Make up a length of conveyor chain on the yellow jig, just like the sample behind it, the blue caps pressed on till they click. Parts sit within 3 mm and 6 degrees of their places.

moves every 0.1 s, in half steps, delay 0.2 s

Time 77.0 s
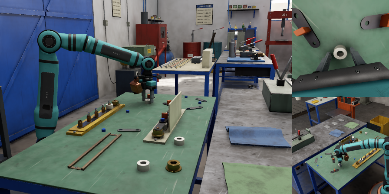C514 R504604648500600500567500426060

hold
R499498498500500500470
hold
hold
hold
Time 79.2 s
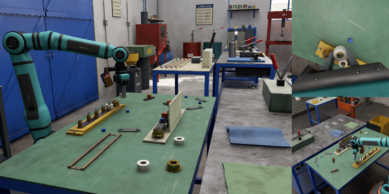C514 R468586610500600501540501408038

R405486407498524501500
R420498419498520501500
R437508437498516501500
R462516462
R480518481
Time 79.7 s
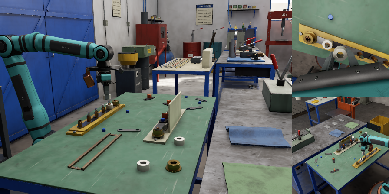C514 R449584591500600501524501403038

hold
R497506499
hold
hold
hold
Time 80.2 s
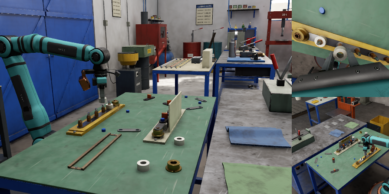C514 R445586588500600500521500402038

hold
hold
R499498503
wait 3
R498518501
R498538501
R498546501
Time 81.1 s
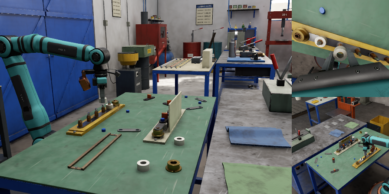C514 R445587588500600500521500402038

R498540501
R498536501499500498500
R497536502
R498532501
R498526501
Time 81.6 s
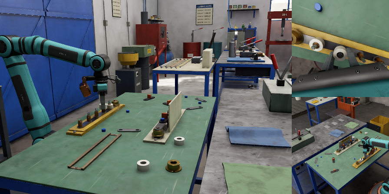C514 R445596588500600500521500402038

R498514501
hold
hold
R498500501500500500511
hold
